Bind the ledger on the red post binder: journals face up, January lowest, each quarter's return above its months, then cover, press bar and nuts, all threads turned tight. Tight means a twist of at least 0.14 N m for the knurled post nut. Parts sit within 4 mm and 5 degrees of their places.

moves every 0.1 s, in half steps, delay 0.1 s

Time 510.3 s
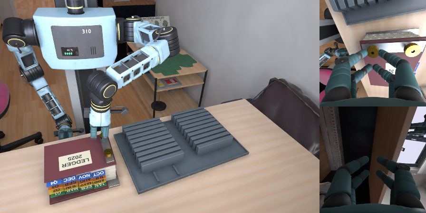C537 R398703442539487409508402518016t519484631i519517631m481516631r481484631e341646513 L449643400484598511516514402021t519518631i519481632m481492628r481508628e504577453

L502500523501648502500
L506500522501650502500t500493498i500513495
L509500520500650500500e487494495
L514500516500650500500
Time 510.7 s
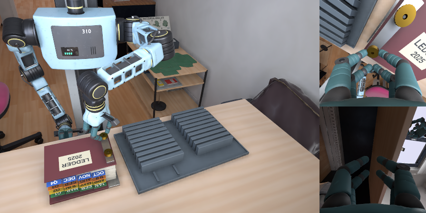C537 R398703442539487409508402518016t519484631i519517631m481516631r481484631e341646513 L450643404498598520438514423021t519518631i519481632m481492628r481508628e500578451

L517500512500648500500
L518500509500648500500
L520500504500648500500
L520500500500648500500
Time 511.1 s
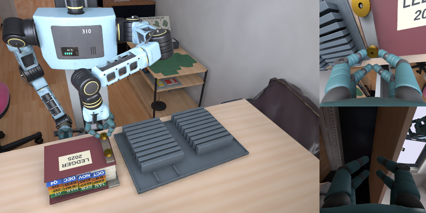C537 R398703442539487409508402518016t519484631i519517631m481516631r481484631e341646513 L453643406513598515401514495021t519518631i519480632m481492628r481508628e500577451

L520500495500648500500
L518500491500650500500e532488520
L515500489498650501500
L513498485500650500500
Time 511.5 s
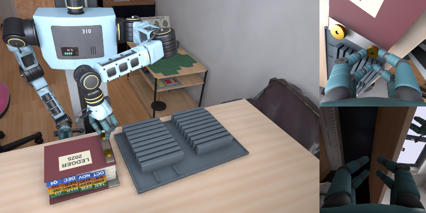C537 R398703442539487409508402518016t519484631i519517631m481516631r481484631e341646513 L457643405519598501430513570021t519518631i519481632m481492628r481508628e503576453

L508500483500648500500
L504500480500648500500
L500500480500648500500
L496500482498640501500
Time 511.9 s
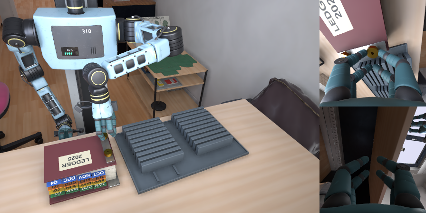C537 R398703442539487409508402518016t519484631i519517631m481516631r481484631e341646513 L458643402513598486505513599021t519518631i519481632m481492628r481508628e509576457

L494498487497602499500
hold
L497500499499524498500
L498500501
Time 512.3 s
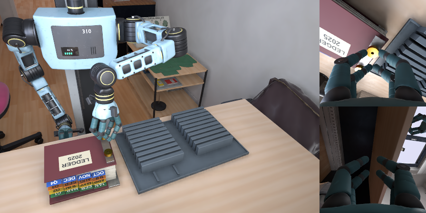C537 R398703442539487409508402518016t519484631i519517631m481516631r481484631e341646513 L458643399502598480562514577021t519518631i519481631m481492628r481508628e513578459

L498500501500502500500
hold
L499500503500496500500t500497499i500507498
L500500504500488500500t500499500i500499500
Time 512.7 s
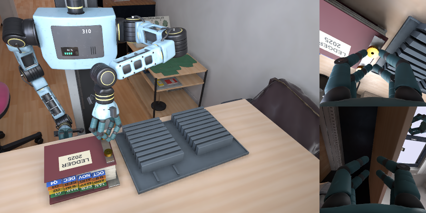C537 R398703442539487409508402518016t519484631i519517631m481516631r481484631e341646513 L457643399502598480565514575021t519518631i519481631m481492628r481508628e513578459

L501500506500462500500t500502500i500498500m500498500r500502500e490492494
L502500513500422500500t500504500i500496500m500495500r500505500
L501498517500388500500t500504500i500496500
L501498521500366500500t500502500i500497500m500495501r500505501
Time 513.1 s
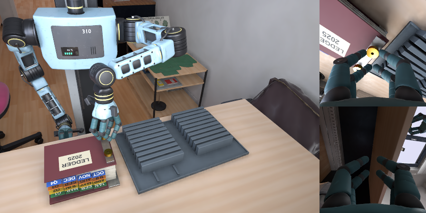C537 R398703442539487409508402518016t519484631i519517631m481516631r481484631e341646513 L458643400505598481550514586025t519520631i519479632m481491628r481509628e512577459

L497498521500360500500i500500499m500492502r500508502
L494498520499356498500i500501500m500492502r500508502e465494477
L489498519499356498500m500493502r500507502e462496476
L486498518499356498500i500501500r500505501e463498478
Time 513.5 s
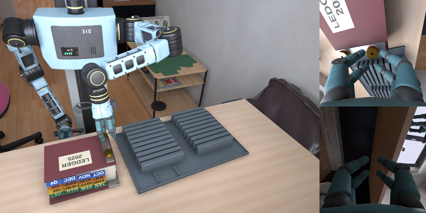C537 R398703442539487409508402518016t519484631i519517631m481516631r481484631e341646513 L458643403516598490476513596029t519522631i519477631m481483630r481517630e507576455

L483500515500356500500m500497501e469504481
L481500511501356502500e475508485
L481500507502356504500e484512490
L481500502501358506500e493512494
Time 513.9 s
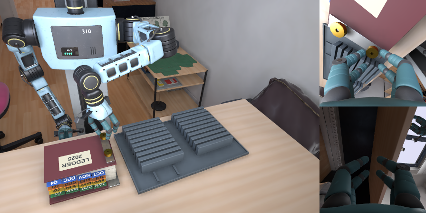C537 R398703442539487409508402518016t519484631i519517631m481516631r481484631e341646513 L455643405518598506414513549028t519522631i519477631m481479631r481521631e502576452

L482500500500358509500e501512497
L482502495498358510500e512504506
L483502492495356509500e521502512
L486502489495356509500
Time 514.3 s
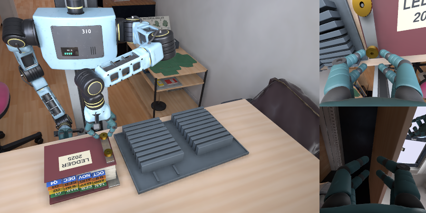C537 R398703442539487409508402518016t519484631i519517631m481516631r481484631e341646513 L452643406504599516405509471028t519522631i519478631m481478631r481521631e502578452

L488502488494356507500
L491500486494356505500
L494500483493356503500
L496500482492356502500
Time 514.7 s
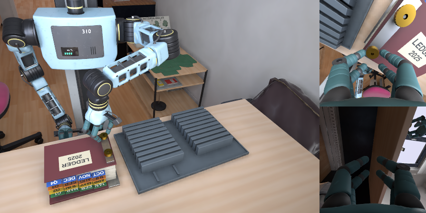C537 R398703442539487409508402518016t519484631i519517631m481516631r481484631e341646513 L450644403490599509456504410028t519522631i519478631m481478631r481521631e506578454

L500500482494358501500
L506500484496358500500e503474507
L508498485498356501500e498470505
L511498486498356501500
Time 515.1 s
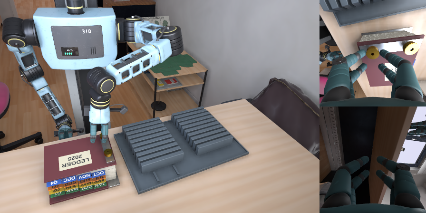C537 R398703442539487409508402518016t519484631i519517631m481516631r481484631e341646513 L449644400487599495534500406028t519522631i519478631m481478631r481521631e508575456

L515498489500356500500
L516500492500356500500
L518498496500356500500
L520500500500356500500
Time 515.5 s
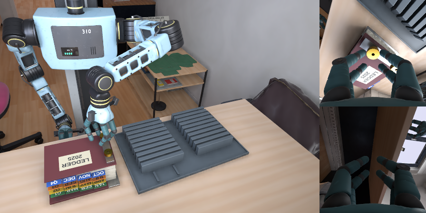C537 R398703442539487409508402518016t519484631i519517631m481516631r481484631e341646513 L452644397495599487592500460028t519522631i519478631m481478631r481521631e507571457

L516498501498380501500
L511498504498424501500
L505498502
L501498502500488500500
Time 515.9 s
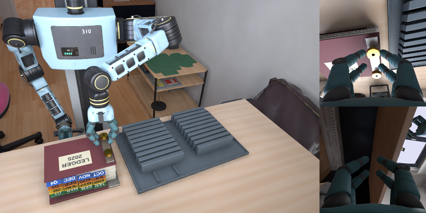C537 R398703442539487409508402518016t519484631i519517631m481516631r481484631e341646513 L455644397504599487596500528028t519522631i519478631m481478631r481521631e505568456

hold
hold
L498500501500508500500t500494500i500505500m500505500r500496501
L498500501500516500500
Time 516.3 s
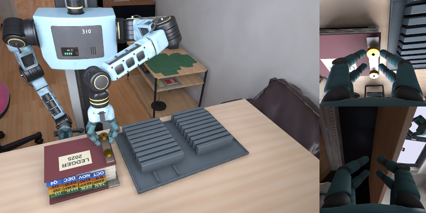C537 R398703442539487409508402518016t519484631i519517631m481516631r481484631e341646513 L455644397505599487594500533028t519522631i519478631m481478631r481521631e505568456

L496500502500528500500t500494500i500505500m500505500r500496500
L494498501500544500500t500501500i500505500m500505500r500494500e504498503
L487500502500574500500t500497499i500502499m500501499r500498499
L483500501500604500500t499492497i500509497m500507497r500492497
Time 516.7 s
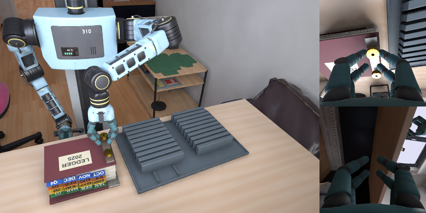C537 R398703442539487409508402518016t519484631i519517631m481516631r481484631e341646513 L455644397503599486598500519022t519519632i519481632m481484631r481517631e505568456

L482500504500626500500t499486495i500516494m500513494r500486494
L482498509498636501500t500484494i500520491m500517492r500483492
L481498511498638501500m500513494r500487494
L483498515498640501500m500508497
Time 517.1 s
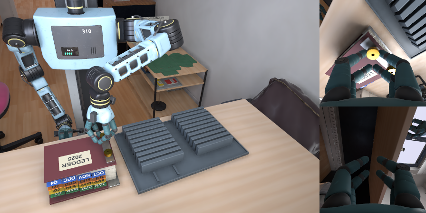C537 R398703442539487409508402518016t519484631i519517631m481516631r481484631e341646513 L452644397494599488590500457019t519518631i519482631m481493627r481506627e507571457

L486498518500640500500r500493497
L490498520500642500500
L494498520500640500500
L497498521500640500500e495516494
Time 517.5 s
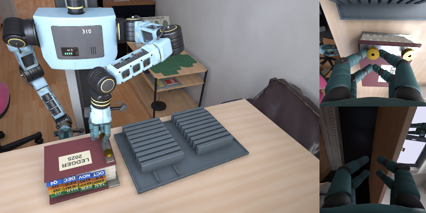C537 R398703442539487409508402518016t519484631i519517631m481516631r481484631e341646513 L450644400487599496533500406019t519518631i519482631m481494627r481506627e509575456

L501498521500640500500e492512493
L506498522500642500500e489512490
L509498520500642500500e489510492
L512498516500642500500e487506491
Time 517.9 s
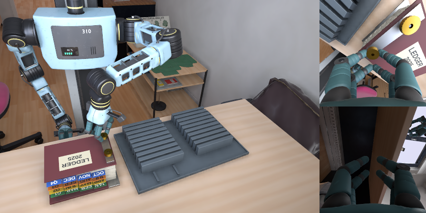C537 R398703442539487409508402518016t519484631i519517631m481516631r481484631e341646513 L450644403488599506456500410019t519518631i519482631m481494627r481506627e508578455

L515498513500640500500
L516498510500640500500
L519498507500640500500
L519498502500640500500
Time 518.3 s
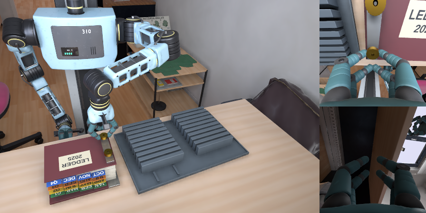C537 R398703442539487409508402518016t519484631i519517631m481516631r481484631e341646513 L452644405496599513405500469019t519517631i519482631m481494627r481506627e506579454

L519498498500640500500
L517498494500640500500
L515498490500642500500
L514498487500642500500e497494499
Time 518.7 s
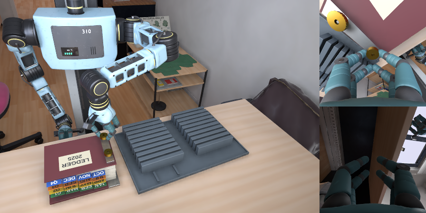C537 R398703442539487409508402518016t519484631i519517631m481516631r481484631e341646513 L456645405506599512411500546019t519517631i519482631m481494627r481506627e505580453

L511498486500640500500e501490502
L506498484500640500500
L503498483500640500500
L498498481500640500500
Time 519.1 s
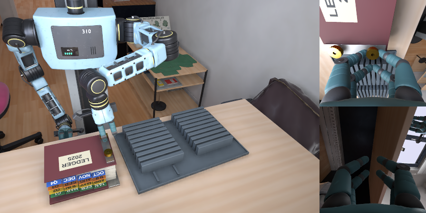C537 R398703442539487409508402518016t519484631i519517631m481516631r481484631e341646513 L458645403513599504471500596019t519517631i519482631m481494627r481506627e505579453

L496498482500640500500
L492498484500634500500
L492498488500596500500
L493498494500554500500
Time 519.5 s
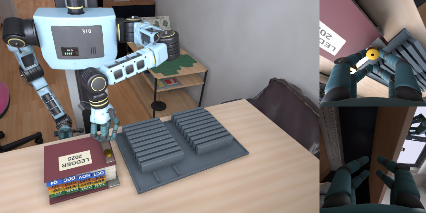C537 R398703442539487409508402518016t519484631i519517631m481516631r481484631e341646513 L458645399512599494547500588019t519517631i519482631m481494627r481506627e506579454

hold
hold
hold
hold
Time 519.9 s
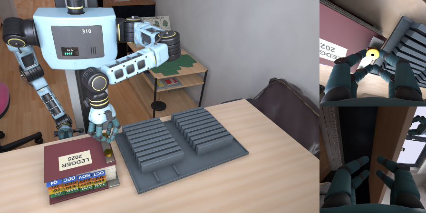C537 R398703442539487409508402518016t519484631i519517631m481516631r481484631e341646513 L457645398511599491567500575019t519518631i519482631m481494627r481506627e507580455

L499498503498492501500t500493498i500511496m500504498r500496498
L500498504500478500500t500501500i500501500m500499500r500499500
L504498509500440500500t500502500i500498500m500498500r500502500
L505498515500400500500t500504500i500496500m500496500r500504500
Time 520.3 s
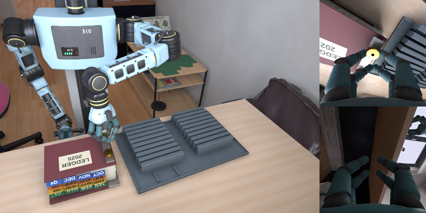C537 R398703442539487409508402518016t519484631i519517631m481516631r481484631e341646513 L457645398511599491564500577020t519519631i519482631m481494627r481506627e507580455

L505498520500372500500i500496500r500504500
L503498521500360500500m500497500e488496493
L500500522500356500500t500500499i500500499m500494501r500506501e488494493
L496498520499356498500t500499500i500501500m500492503r500508503
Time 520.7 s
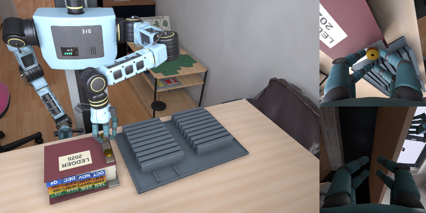C537 R398703442539487409508402518016t519484631i519517631m481516631r481484631e341646513 L458644401513599499507500600028t519522631i519478631m481490627r481510628e505580454

L492498520499356498500m500491503r500509503
L488498517500356500500m500493502r500507502
L484500517500354500500t499500500m500495501r500505501
L482500513500354500500m500497501
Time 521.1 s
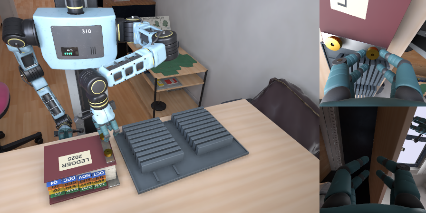C537 R398703442539487409508402518016t519484631i519517631m481516631r481484631e341646513 L457644404510599509432500573027t519521631i519478631m481482630r481518630e504579453

L480500509500354500500
L479498503500354500500
L480498500500356500500i500499500m500499500e510496506
L480498496500356500500e511490508
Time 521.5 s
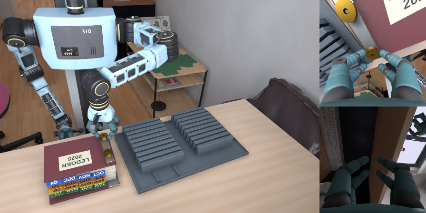C537 R398703442539487409508402518016t519484631i519517631m481516631r481484631e341646513 L453645406500599514400500499027t518521631i519478631m481479631r481521631e505580454

L483498492500356500500i500499500
L483498488501354502500i500501500r500501500
L487498486501354502500i500501500
L492500484500354500500
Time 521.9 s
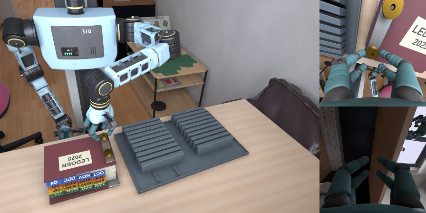C537 R398703442539487409508402518016t519484631i519517631m481516631r481484631e341646513 L450644404490599509432500427028t518521631i519477631m481478631r481521631e507579455

L496500482500354500500
L498498481500356500500e503478505
L502498481500356500500e501472506
L508498483500356500500
